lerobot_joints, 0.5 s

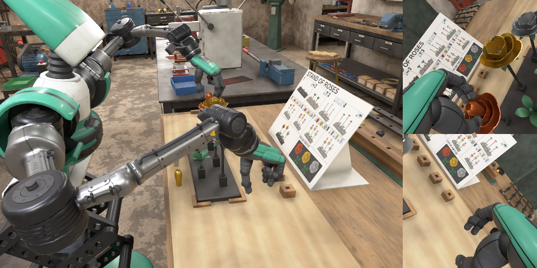R joints 94 75 -72 105 88 -63 4, 549 -302 166, 1 0 -100, 90 44 1, 43, tips 15 18 125, 24 76 126, 6 76 125, -10 41 66, -21 39 60. L joints 143 56 -112 117 97 -59 31, 494 122 243, 0 0 -100, -86 51 0, 28, tips 15 -25 124, 24 -68 125, 7 -69 125, -10 -39 63, -21 -40 58. Torso joints 189. Base. Camera 360 -895 598, 9 89 -44, 99 -12 -4
{"right_j1.pos": 93.9, "right_j2.pos": 75.4, "right_j3.pos": -72.4, "right_j4.pos": 105.4, "right_j5.pos": 88.4, "right_j6.pos": -63.4, "right_j7.pos": 4.3, "right_grip.pos": 45, "right_thumb_x.pos": 15.4, "right_thumb_y.pos": 17.5, "right_thumb_z.pos": 124.7, "right_index_x.pos": 23.7, "right_index_y.pos": 76.0, "right_index_z.pos": 125.9, "right_middle_x.pos": 6.0, "right_middle_y.pos": 75.6, "right_middle_z.pos": 125.4, "right_ring_x.pos": -10.2, "right_ring_y.pos": 40.6, "right_ring_z.pos": 65.9, "right_little_x.pos": -21.2, "right_little_y.pos": 39.3, "right_little_z.pos": 59.6, "left_j1.pos": 142.7, "left_j2.pos": 56.0, "left_j3.pos": -112.5, "left_j4.pos": 117.3, "left_j5.pos": 97.3, "left_j6.pos": -59.1, "left_j7.pos": 31.4, "left_grip.pos": 29, "left_thumb_x.pos": 15.4, "left_thumb_y.pos": -25.3, "left_thumb_z.pos": 124.2, "left_index_x.pos": 24.0, "left_index_y.pos": -68.2, "left_index_z.pos": 125.1, "left_middle_x.pos": 6.6, "left_middle_y.pos": -68.8, "left_middle_z.pos": 125.3, "left_ring_x.pos": -9.9, "left_ring_y.pos": -39.4, "left_ring_z.pos": 63.4, "left_little_x.pos": -21.3, "left_little_y.pos": -39.5, "left_little_z.pos": 57.8, "t1.pos": 189.3, "forward.pos": 0.0, "left.pos": 0.0, "turn_left.pos": 0.0}

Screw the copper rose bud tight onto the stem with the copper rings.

{"right_j1.pos": 94.0, "right_j2.pos": 75.3, "right_j3.pos": -72.3, "right_j4.pos": 105.4, "right_j5.pos": 88.4, "right_j6.pos": -63.6, "right_j7.pos": 4.4, "right_grip.pos": 45, "right_thumb_x.pos": 15.3, "right_thumb_y.pos": 17.4, "right_thumb_z.pos": 124.7, "right_index_x.pos": 23.7, "right_index_y.pos": 75.2, "right_index_z.pos": 125.9, "right_middle_x.pos": 6.0, "right_middle_y.pos": 75.7, "right_middle_z.pos": 125.4, "right_ring_x.pos": -10.3, "right_ring_y.pos": 40.7, "right_ring_z.pos": 65.6, "right_little_x.pos": -20.8, "right_little_y.pos": 39.3, "right_little_z.pos": 59.7, "left_j1.pos": 148.2, "left_j2.pos": 35.9, "left_j3.pos": -116.2, "left_j4.pos": 114.7, "left_j5.pos": 88.6, "left_j6.pos": -87.1, "left_j7.pos": 102.8, "left_grip.pos": 30, "left_thumb_x.pos": 15.3, "left_thumb_y.pos": -25.5, "left_thumb_z.pos": 124.2, "left_index_x.pos": 24.0, "left_index_y.pos": -69.2, "left_index_z.pos": 125.1, "left_middle_x.pos": 6.6, "left_middle_y.pos": -68.3, "left_middle_z.pos": 125.3, "left_ring_x.pos": -9.8, "left_ring_y.pos": -40.4, "left_ring_z.pos": 65.8, "left_little_x.pos": -21.3, "left_little_y.pos": -39.2, "left_little_z.pos": 59.0, "t1.pos": 188.5, "forward.pos": -0.1, "left.pos": 0.0, "turn_left.pos": 0.0}
